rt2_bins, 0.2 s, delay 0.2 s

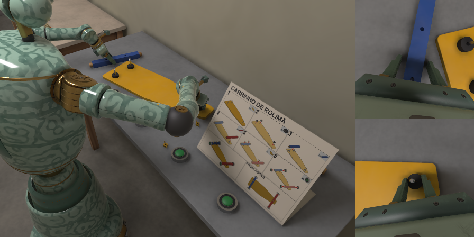R 584 -368 833, 55 5 -83, 9 -100 0, 34. L 626 275 820, 45 -23 -86, -45 -89 0, 63. Base. Camera -263 -899 1648, 59 46 -67, 62 -79 1

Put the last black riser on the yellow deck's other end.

0 128 128 128 128 128 128 199 127 128 128 129 129 128 202 128 128 128
